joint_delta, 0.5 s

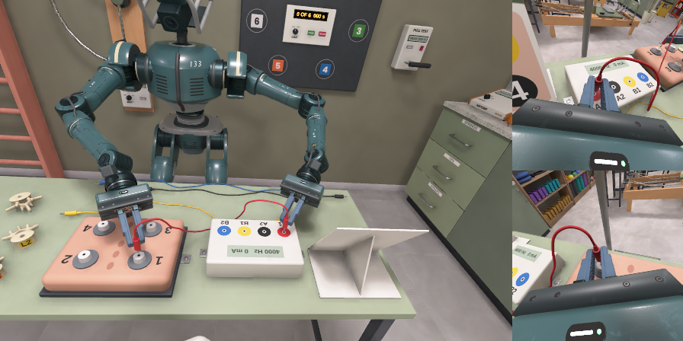R joints 75 12 -85 57 -146 23 46, 741 13 113, 81 43 -39, 47 -88 1, 12. L joints 68 64 -81 75 -35 22 -68, 648 361 100, 79 -48 -39, -53 -85 -1, 12. Torso joints 313. Base. Camera 1154 215 564, -84 9 -53, 5 100 9

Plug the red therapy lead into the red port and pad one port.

R500500500500499500500488 L500501500501500500500488
